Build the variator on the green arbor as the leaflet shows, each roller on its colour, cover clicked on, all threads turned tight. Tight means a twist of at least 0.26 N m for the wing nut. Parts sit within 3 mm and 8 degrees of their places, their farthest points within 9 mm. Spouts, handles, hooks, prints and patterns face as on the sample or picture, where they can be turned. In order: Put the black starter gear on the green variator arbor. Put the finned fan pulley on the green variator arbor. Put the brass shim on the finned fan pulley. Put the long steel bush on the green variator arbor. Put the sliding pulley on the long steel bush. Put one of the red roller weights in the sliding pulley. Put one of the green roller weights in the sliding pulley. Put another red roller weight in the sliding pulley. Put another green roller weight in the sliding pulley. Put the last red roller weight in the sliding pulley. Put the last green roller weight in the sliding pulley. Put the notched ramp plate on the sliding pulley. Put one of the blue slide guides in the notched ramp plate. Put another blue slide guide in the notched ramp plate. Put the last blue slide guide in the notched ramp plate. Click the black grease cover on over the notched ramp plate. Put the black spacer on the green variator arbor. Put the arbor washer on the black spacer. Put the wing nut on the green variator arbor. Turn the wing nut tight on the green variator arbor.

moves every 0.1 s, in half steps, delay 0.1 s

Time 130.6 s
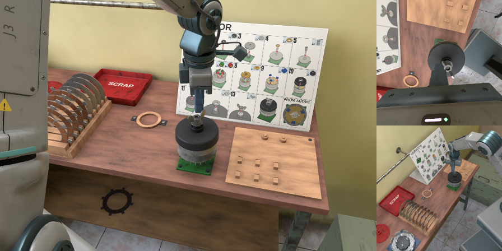C540 R504608392499600501502501400000e456496340

R496500452500506500500
R478500454500506500500
R460500471500506500500
R453500492498506500500e467492490
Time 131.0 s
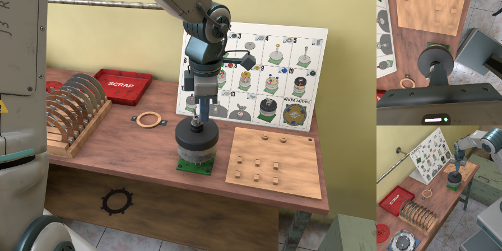C540 R503608383499600501498501400000e454492335

R454500516498506500500
R462502535500506500500
R481500545500506500500
R504500548500506500500
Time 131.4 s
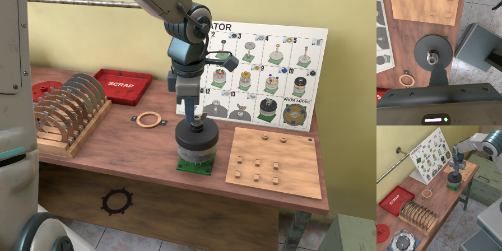C540 R495608387499600501493501400000e449493337

R525500543500506500500
R542500527500506500500
R549500504500506500500
R546500484502506500500
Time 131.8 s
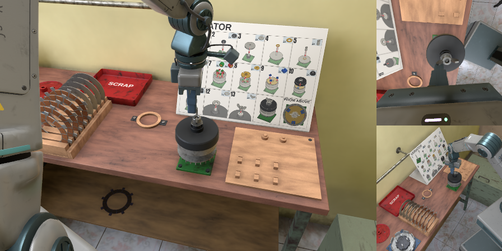C540 R500608394499600500489500401000e452497342

R534500466502506500500
R516500454500506500500
R494500452500506500500
R478502454500506500500
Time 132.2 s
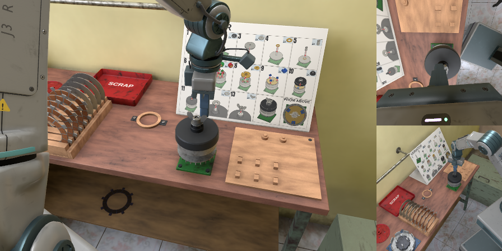C540 R505608388499600501485501401000e454495338

R460500473500506500500
R451500496498506500500
R454500520498506500500
R464500535500506500500
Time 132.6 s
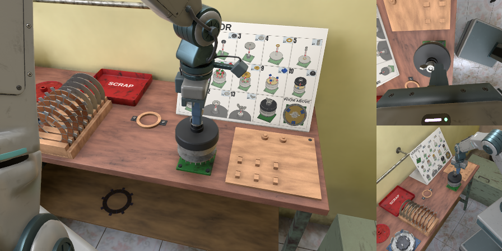C540 R498608383499600501480501402000e450492336

R484500546500506500500
R506500550500506500500
R527500541500506502500
R543500525502506502500
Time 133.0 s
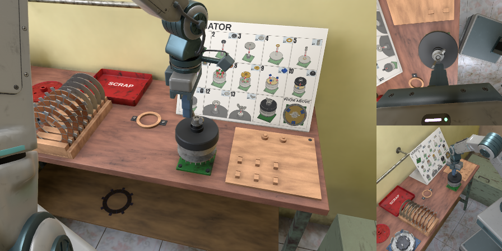C540 R496608392499600500475500403000e449497341

R550500500502506500500e520512516
R546500480502506498500
R532500464500506500500
R516500454500506500500
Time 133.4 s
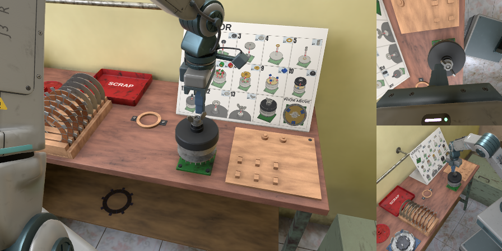C540 R504608392499600501471501404000e453497342

R494500452500506500500
R475500457498506498500
R462502468496506500500
R456502473496504502500
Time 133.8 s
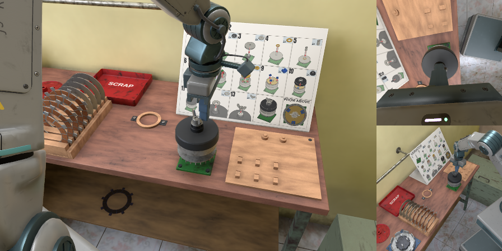C540 R505608386501600503466503406000e451494338

R459502477495502505500
hold
R463502478
hold
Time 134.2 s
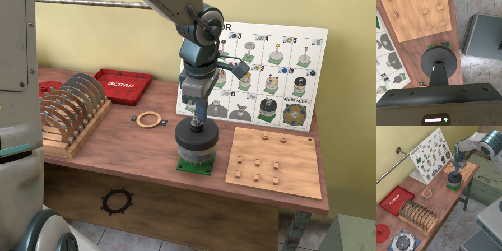C540 R504608386503600505463505407000e450493337

R467502480
R486504484
R504500487
R506484487
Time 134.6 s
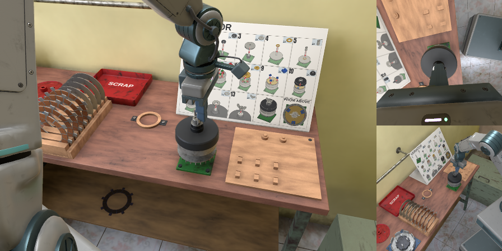C540 R504608386502600504464505407000e451494338

R502460486493498507540
R494434483497498504540
R496424480498500502540
R496430466498500500540
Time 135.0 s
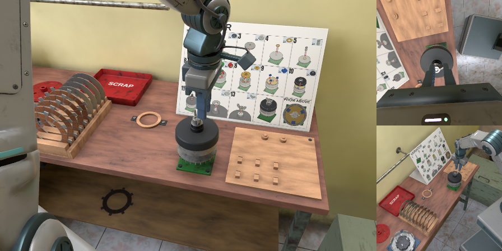C540 R504599383499600502465501406043e451489332

R490436455498500500540
R486446453500500500538
R489460463
R496480480
